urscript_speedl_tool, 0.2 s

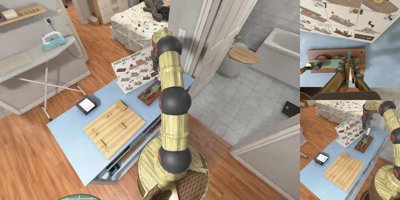R 53 774 846, -1 100 -2, 67 2 74, 3. Base. Camera 967, 0 83 56, 100 0 0

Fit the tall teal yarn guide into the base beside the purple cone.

speedl(in_tool([-0.041, 0.187, 0.022, 0.00, 0.00, 0.00]), a=5)
rq_move(255)
set_base([0.000, 0.000, 0.00])
